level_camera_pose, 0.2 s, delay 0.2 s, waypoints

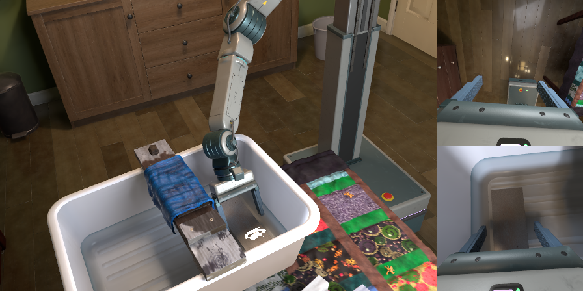R -6 843 742, 22 87 -45, -89 -1 -46, 94. L 975 518 821, 0 100 0, -93 0 -36, 110. Camera 1595, -5 62 78, 100 8 0
R498711436522587455411499454094 L744629455500600500407500464110

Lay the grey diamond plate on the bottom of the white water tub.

R498683436523586455411500454094
